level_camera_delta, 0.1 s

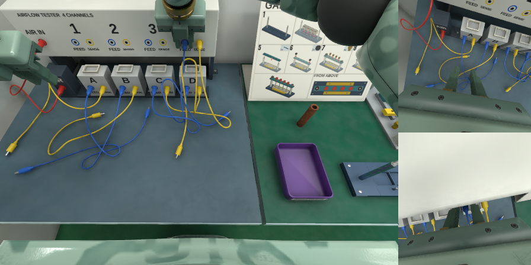R -41 324 487, 0 93 37, 100 0 -1, 26. L -341 293 314, 0 94 34, 100 0 0, 26. Base. Head 0 59. Camera 506, 0 86 51, 100 0 0

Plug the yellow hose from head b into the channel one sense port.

R500499499500500500501 L500500500 B500500500
